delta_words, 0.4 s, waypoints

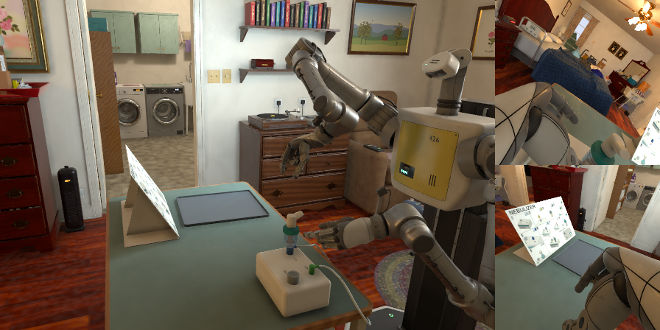R 141 361 1063, -36 89 -27, -54 4 84, 27, tips 14 21 134, 16 81 136, 7 47 80, -11 43 71. L 197 463 865, -70 34 62, 66 -1 75, 39, tips 12 -13 134, 16 -89 136, 7 -47 80, -11 -44 71. Base. Camera 658, 1 31 95, 100 -2 0

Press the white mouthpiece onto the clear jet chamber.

done
